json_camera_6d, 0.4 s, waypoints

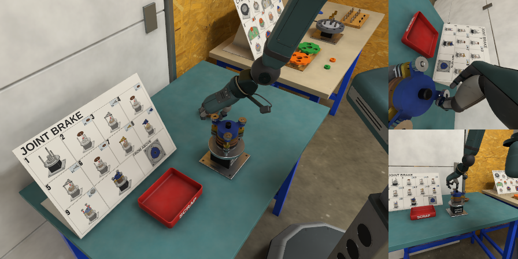R 52 -43 943, -15 33 93, -94 23 -23, 23, tips 27 17 125, 15 68 125, 6 43 74. Base. Camera 790, 0 -73 -69
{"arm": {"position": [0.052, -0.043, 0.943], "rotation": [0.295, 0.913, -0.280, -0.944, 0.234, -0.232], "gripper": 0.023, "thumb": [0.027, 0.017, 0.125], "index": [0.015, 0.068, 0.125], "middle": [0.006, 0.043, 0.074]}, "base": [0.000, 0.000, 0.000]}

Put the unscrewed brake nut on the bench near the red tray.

{"arm": {"position": [0.064, -0.043, 0.946], "rotation": [0.290, 0.916, -0.276, -0.945, 0.229, -0.235], "gripper": 0.014, "thumb": [0.015, 0.026, 0.124], "index": [0.015, 0.068, 0.126], "middle": [0.006, 0.043, 0.074]}, "base": [0.001, 0.000, -0.002]}
